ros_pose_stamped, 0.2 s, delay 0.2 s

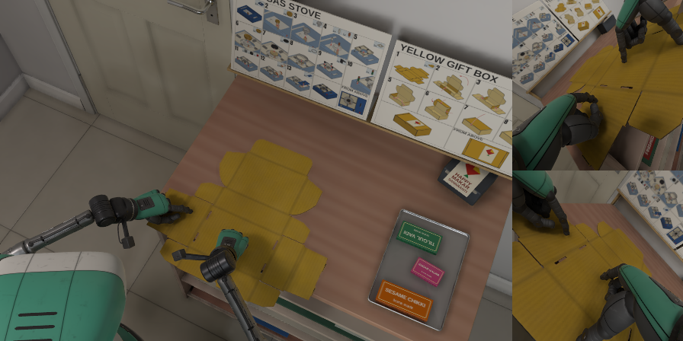R 447 -68 13, 1 -1 -100, 97 26 1, 73, tips 16 -13 123, 15 106 123, 6 44 74, -10 40 66, -22 39 60. L 468 133 -5, 16 -13 -98, -80 56 -21, 0, tips 32 -78 94, 28 -113 120, 5 -40 64, -10 -37 59, -22 -38 55. Base. Camera -6 -404 1437, 44 23 -87, 45 -89 -2
right_pose: {position: {x: 0.4471, y: -0.0678, z: 0.0127}, orientation: {x: 0.608, y: 0.794, z: -0.001, w: 0.006}}
right_gripper: {position: 0.0730}
right_thumb: {thumb_x: 0.0157, thumb_y: -0.0129, thumb_z: 0.1227}
right_index: {index_x: 0.0150, index_y: 0.1062, index_z: 0.1235}
right_middle: {middle_x: 0.0064, middle_y: 0.0438, middle_z: 0.0744}
right_ring: {ring_x: -0.0099, ring_y: 0.0401, ring_z: 0.0663}
right_little: {little_x: -0.0217, little_y: 0.0389, little_z: 0.0596}
left_pose: {position: {x: 0.4680, y: 0.1332, z: -0.0050}, orientation: {x: -0.461, y: 0.881, z: -0.098, w: 0.041}}
left_gripper: {position: 0.0000}
left_thumb: {thumb_x: 0.0324, thumb_y: -0.0781, thumb_z: 0.0941}
left_index: {index_x: 0.0283, index_y: -0.1126, index_z: 0.1204}
left_middle: {middle_x: 0.0053, middle_y: -0.0399, middle_z: 0.0636}
left_ring: {ring_x: -0.0098, ring_y: -0.0374, ring_z: 0.0588}
left_little: {little_x: -0.0219, little_y: -0.0376, little_z: 0.0547}
base: {forward: 0.0000, left: 0.0000, turn_left: 0.000}

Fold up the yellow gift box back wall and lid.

right_pose: {position: {x: 0.4437, y: -0.0698, z: 0.0104}, orientation: {x: 0.608, y: 0.794, z: -0.005, w: 0.004}}
right_gripper: {position: 0.0719}
right_thumb: {thumb_x: 0.0170, thumb_y: -0.0132, thumb_z: 0.1226}
right_index: {index_x: 0.0149, index_y: 0.1042, index_z: 0.1244}
right_middle: {middle_x: 0.0064, middle_y: 0.0438, middle_z: 0.0743}
right_ring: {ring_x: -0.0097, ring_y: 0.0404, ring_z: 0.0667}
right_little: {little_x: -0.0215, little_y: 0.0396, little_z: 0.0596}
left_pose: {position: {x: 0.4639, y: 0.1304, z: -0.0112}, orientation: {x: -0.459, y: 0.884, z: -0.087, w: 0.034}}
left_thumb: {thumb_x: 0.0325, thumb_y: -0.0785, thumb_z: 0.0944}
left_index: {index_x: 0.0302, index_y: -0.1023, index_z: 0.1234}
left_middle: {middle_x: 0.0054, middle_y: -0.0399, middle_z: 0.0636}
left_ring: {ring_x: -0.0099, ring_y: -0.0374, ring_z: 0.0587}
left_little: {little_x: -0.0217, little_y: -0.0377, little_z: 0.0547}
base: {forward: 0.0000, left: -0.0002, turn_left: 0.000}
